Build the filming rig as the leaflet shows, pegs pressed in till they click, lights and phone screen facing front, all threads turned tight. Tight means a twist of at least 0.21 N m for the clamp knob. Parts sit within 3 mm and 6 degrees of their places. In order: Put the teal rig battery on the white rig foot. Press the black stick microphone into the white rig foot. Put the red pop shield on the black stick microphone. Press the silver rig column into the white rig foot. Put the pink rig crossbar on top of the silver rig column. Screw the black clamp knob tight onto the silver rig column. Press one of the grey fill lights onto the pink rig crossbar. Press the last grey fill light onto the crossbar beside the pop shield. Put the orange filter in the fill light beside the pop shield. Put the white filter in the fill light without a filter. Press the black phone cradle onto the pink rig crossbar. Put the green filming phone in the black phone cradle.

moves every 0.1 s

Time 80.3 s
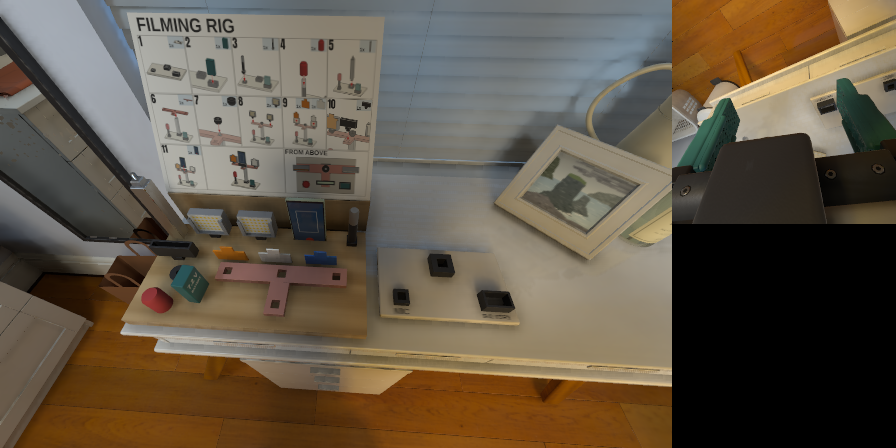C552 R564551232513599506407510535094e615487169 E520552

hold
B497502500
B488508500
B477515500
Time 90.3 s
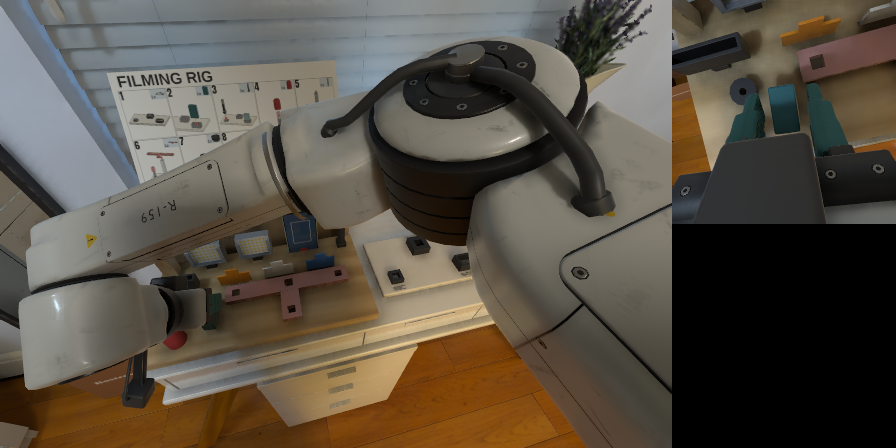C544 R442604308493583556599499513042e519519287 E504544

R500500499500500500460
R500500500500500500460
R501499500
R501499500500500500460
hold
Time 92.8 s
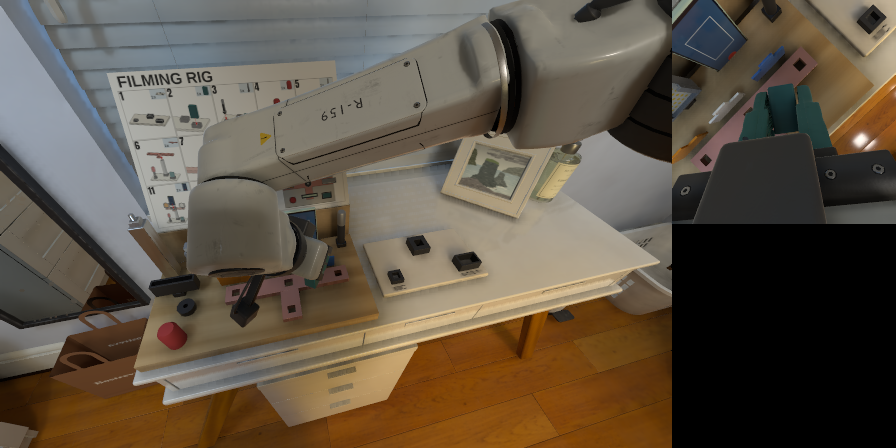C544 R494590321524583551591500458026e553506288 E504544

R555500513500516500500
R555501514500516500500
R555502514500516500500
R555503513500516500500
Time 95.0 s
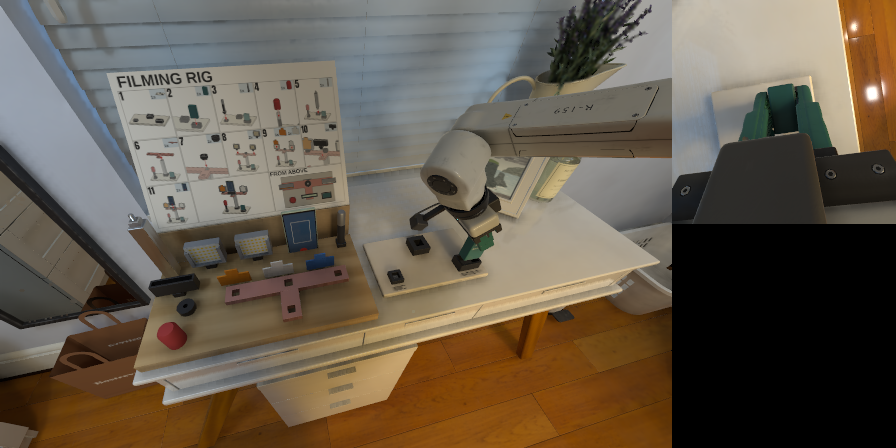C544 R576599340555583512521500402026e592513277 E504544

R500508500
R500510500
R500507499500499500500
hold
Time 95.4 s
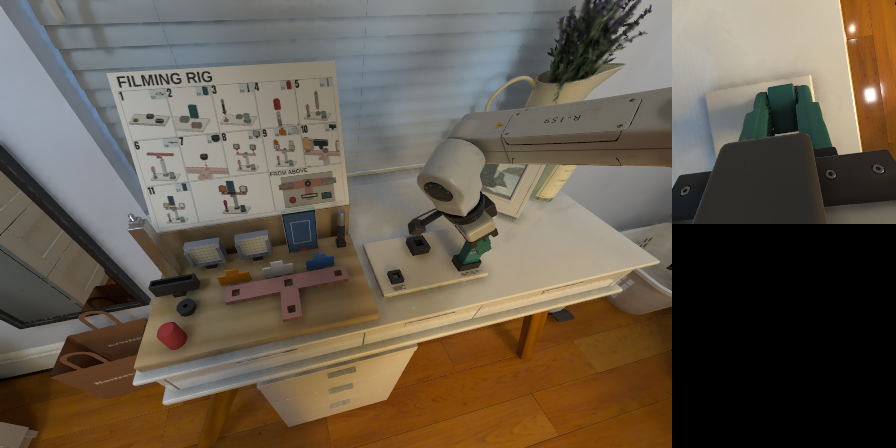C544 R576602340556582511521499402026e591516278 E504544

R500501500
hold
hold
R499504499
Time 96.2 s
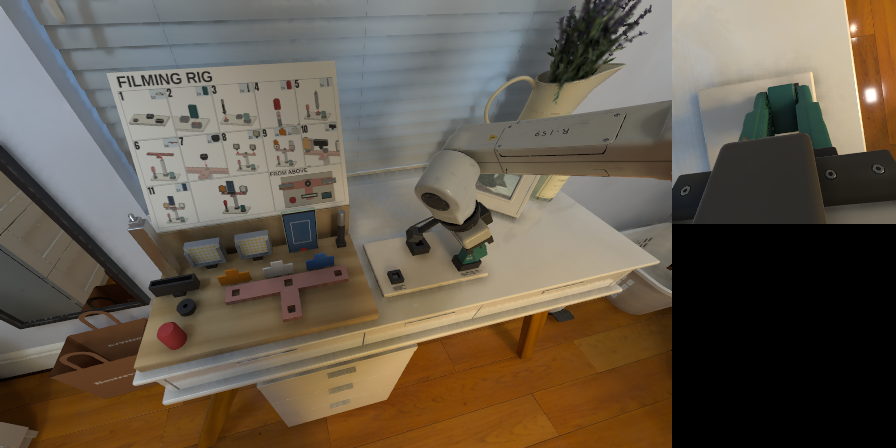C544 R576607340556582512522499402026e591518279 E504544

hold
hold
R500500500
hold
hold
hold
R500499500
hold
hold
hold
R500500500500500500514
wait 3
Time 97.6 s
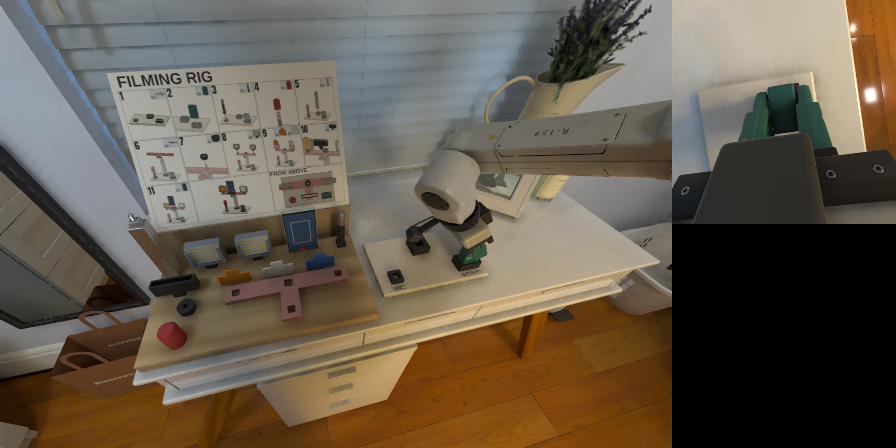C544 R576607340556582512522499402030e591518279 E504544

hold
hold
R499497499
R497489498
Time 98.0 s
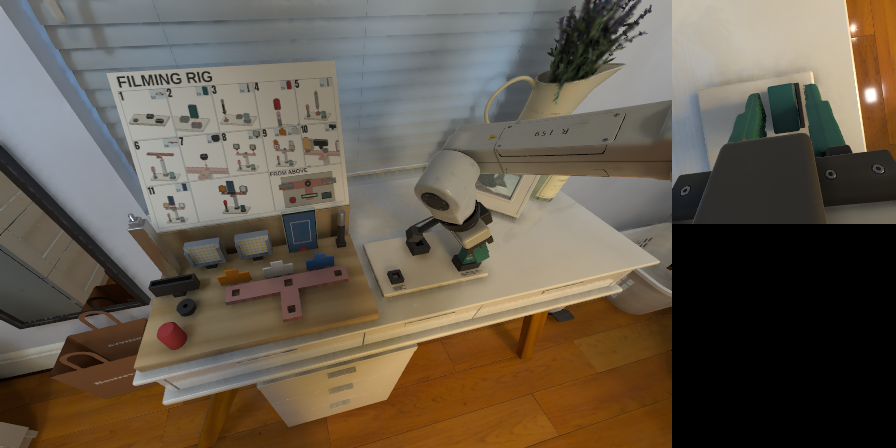C544 R576607340556582512522499402040e591518279 E504544

R494480498
R493477498
R494480498
R497488499
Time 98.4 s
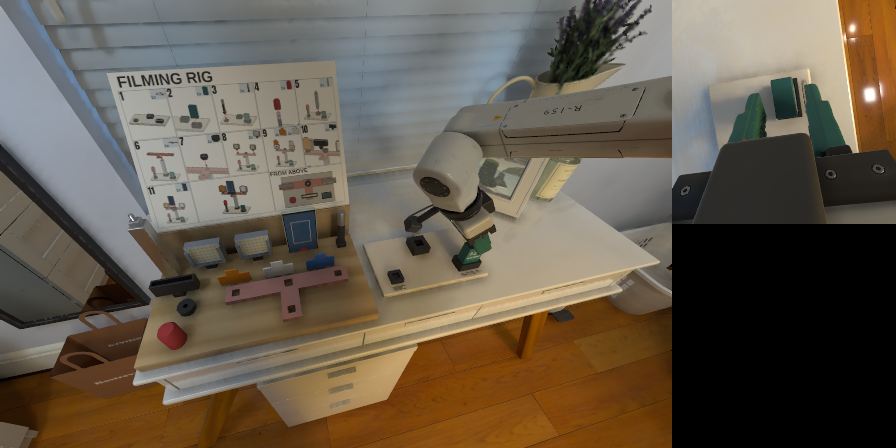C544 R574600339556582512522499402040e591513278 E504544

hold
hold
hold
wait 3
R501500501
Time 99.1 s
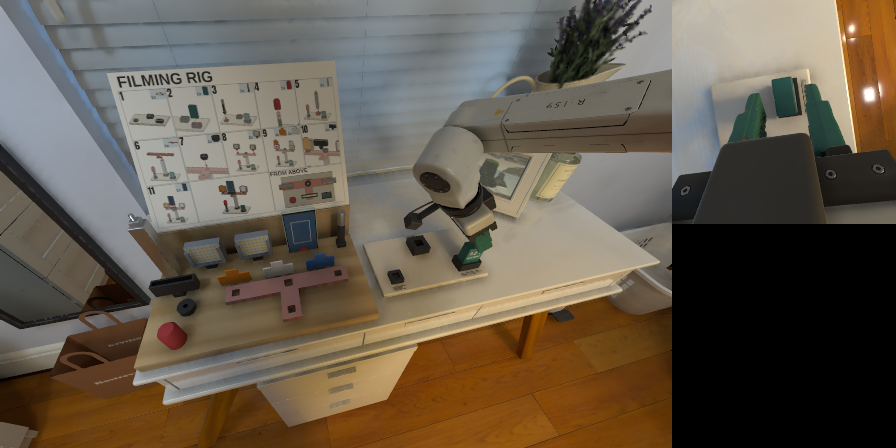C544 R573598339556582512522499402040e591512278 E504544

hold
hold
R499499499
R495496499500498501500
R490493500499495502500
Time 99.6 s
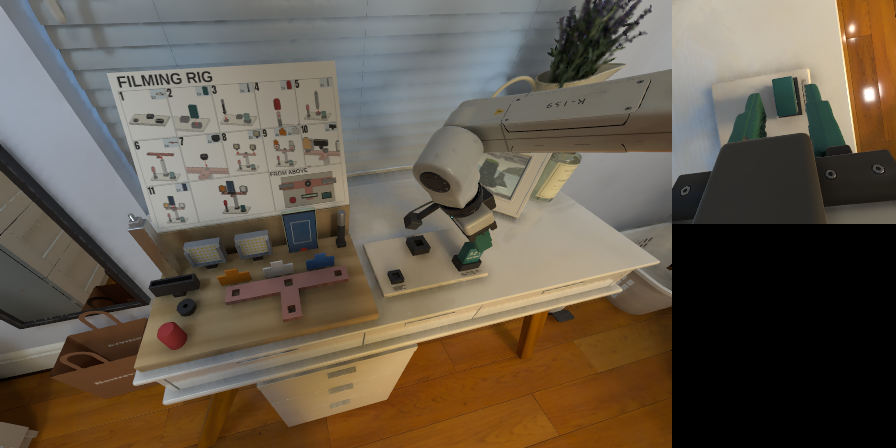C544 R573597339555582512523499403040e591512278 E504544

R485492501497489503500
R480493501496485505500
R475492501496483505500
R471491502496482505500
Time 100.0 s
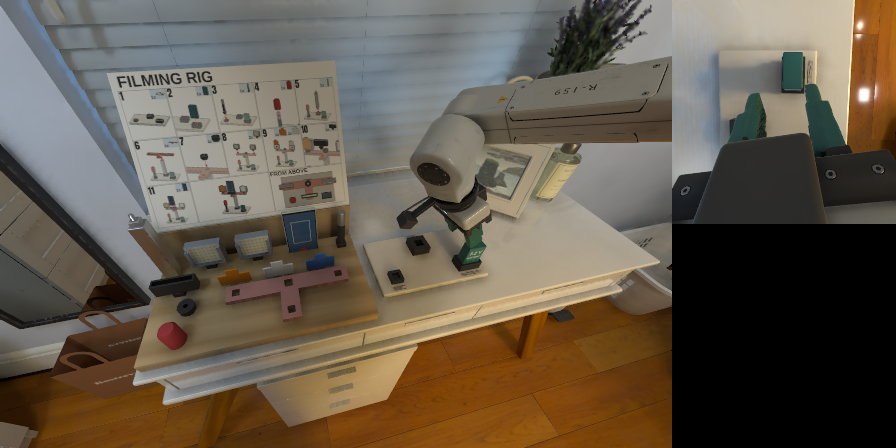C544 R565594340547586518541496409040e591509277 E504544

R467490502497482505500
R467490502498482504500
R466490502498482504500
R466490502498481504500
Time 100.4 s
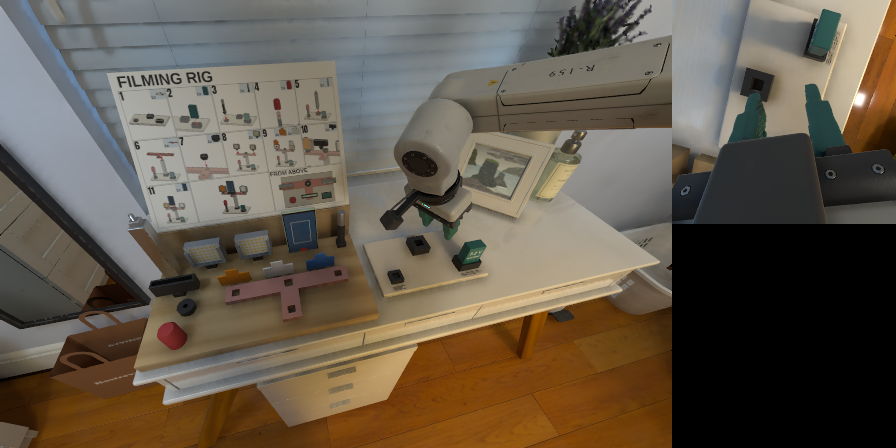C544 R551590341536590526564496423040e589507277 E504544

R465490502499481503500
R465490502500482503500
R464492502501482503500
R465493502501481502500
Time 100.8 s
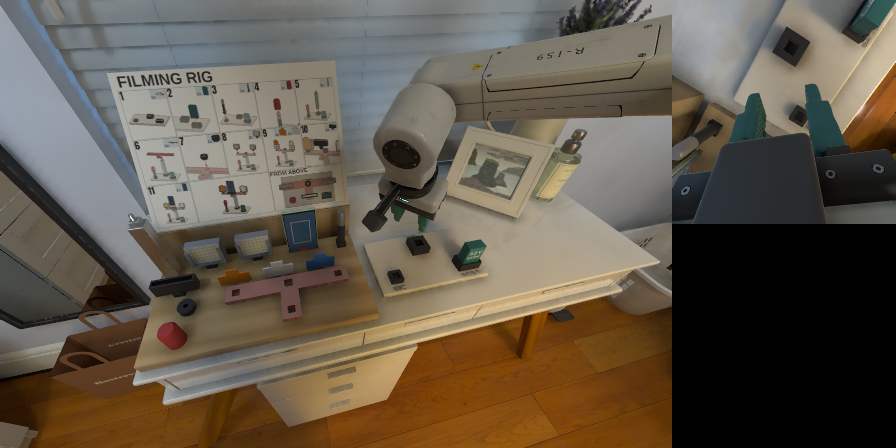C544 R536586342524591534583499444040e587506278 E504544

R463495502501481501500
R464498501502482501500
R464502501503482501500
R465505502503481501500
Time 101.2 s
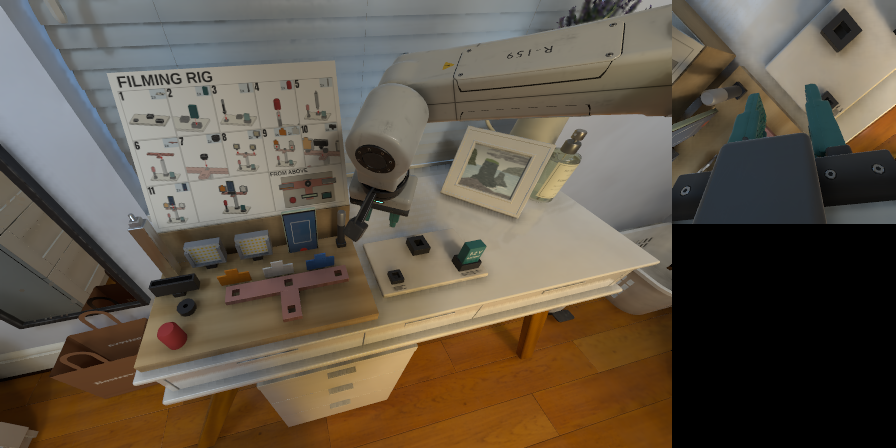C544 R523585343514591540594501465040e582507280 E504544

R467510503504481501500
R471513505505482500500
R476515506505482500500
R482516508505482500500
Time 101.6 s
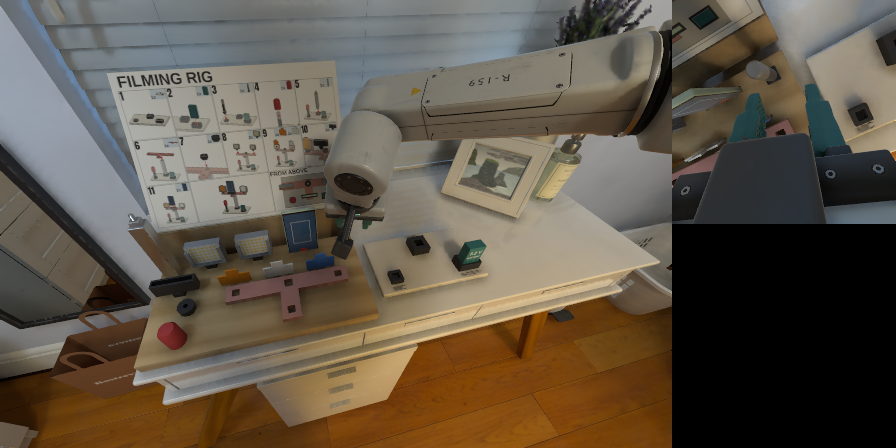C544 R509590344502588548600502491040e578511283 E504544

R489516510506482499500
R493514511506483499500
R496512510505487499500
R498511508504492499500
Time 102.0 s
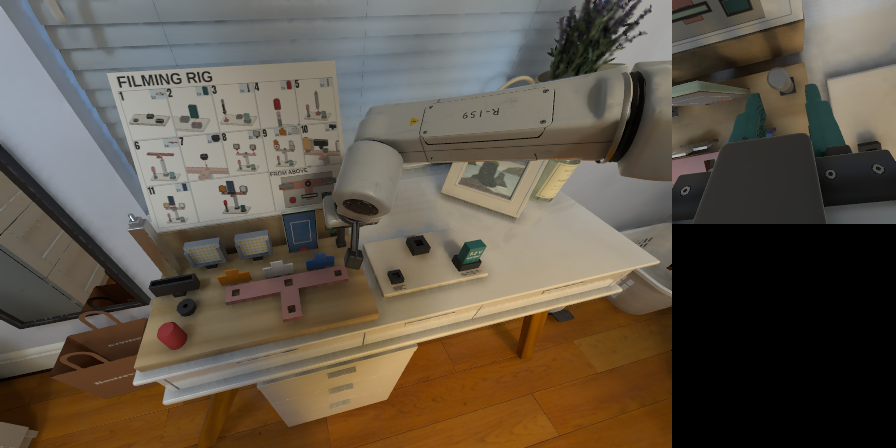C544 R505597349490584554598500518040e579516284 E504544

R499507504
hold
hold
hold
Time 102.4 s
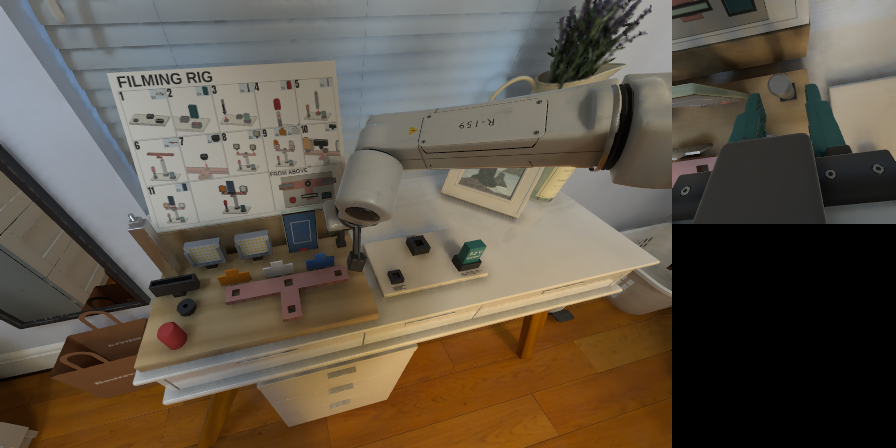C544 R504599350488583555598499521040e579518284 E504544

R499509506500500501500
R497520512
R497524514
R497519512
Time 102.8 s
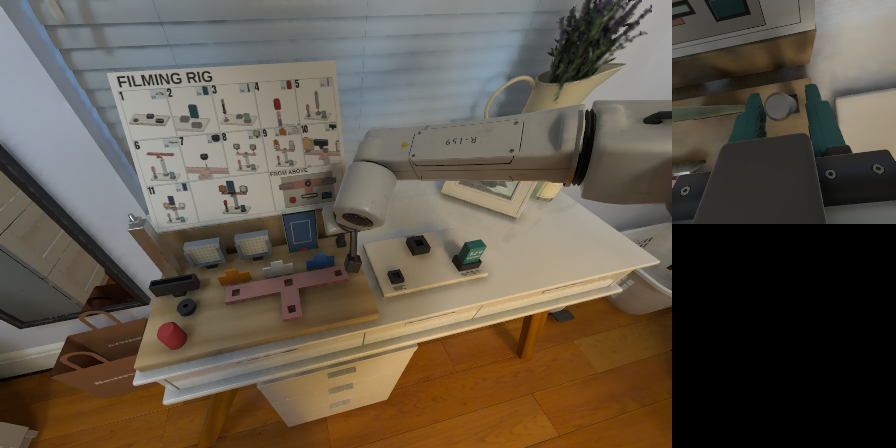C544 R503605354488583555598500521040e577523286 E504544

R499511507
hold
hold
R500499500500500500461
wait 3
